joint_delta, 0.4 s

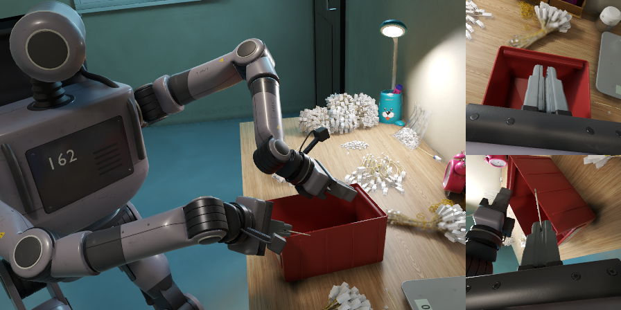R joints 72 -9 -52 46 -92 64 30, 551 170 175, 2 83 -56, 17 -56 -81, 1. L joints 117 37 -135 97 58 -81 -60, 560 387 150, 45 66 -60, 82 -57 0, 5. Torso joints 233. Camera 1009 -353 685, -66 61 -44, 71 70 -10

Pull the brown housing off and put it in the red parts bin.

R499499500498500499499499 L454508522494466495512495 T501
